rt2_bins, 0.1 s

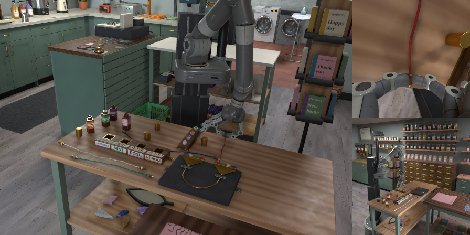R 352 136 21, -5 -20 -98, -22 -95 21, 4, tips 0 -16 158, 30 118 162, 0 11 160, -30 118 163. Base. Camera 1697 -200 746, -90 6 -42, 5 100 5

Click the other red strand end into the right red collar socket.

0 127 128 135 128 128 128 255 128 129 127 128 128 129 128 127 128 128 127 129 128 128 128
